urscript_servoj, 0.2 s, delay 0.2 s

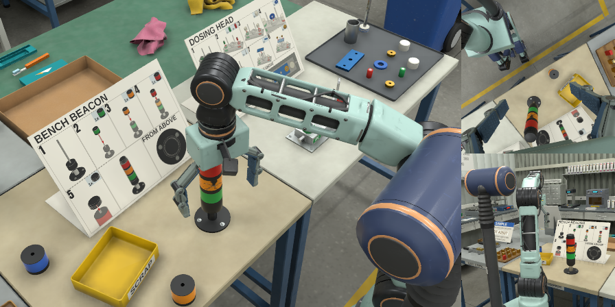R joints -39 1 6 79 0 99 45, 301 270 328, 0 0 -100, 0 100 0, 138. Torso joints 235. Base. Camera -271 583 1100, 61 -36 -71, -51 -86 0
servoj([-0.6754, 0.0224, 0.1095, 1.3864, -0.0025, 1.7330, 0.7845])
rq_move(0)
set_torso([0.235])
set_base([0.000, 0.000, 0.0000])

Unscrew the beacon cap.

servoj([-0.6745, 0.0209, 0.1086, 1.3875, -0.0018, 1.7328, 0.7828])
set_base([0.031, 0.044, 0.0000])
